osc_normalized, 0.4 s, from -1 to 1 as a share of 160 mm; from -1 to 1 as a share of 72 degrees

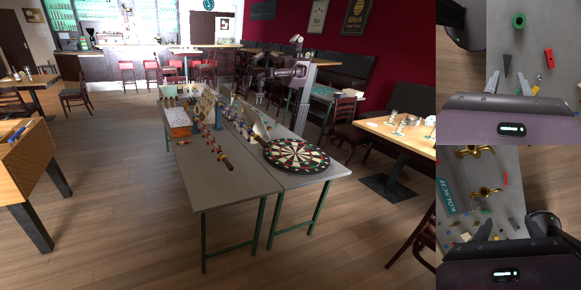R 487 -320 251, 4 -19 -98, -98 -20 0, 71. L 382 -28 123, 0 0 -100, 93 36 0, 38. Base. Camera 932 2221 852, -4 -87 -50, -100 3 2

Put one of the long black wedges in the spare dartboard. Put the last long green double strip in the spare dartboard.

[0.001, 0.007, 0.002, 0.000, 0.000, 0.000, -0.29, 0.000, 0.006, 0.000, 0.000, 0.000, 0.000, 0.31, -0.004, -0.052, -0.011]
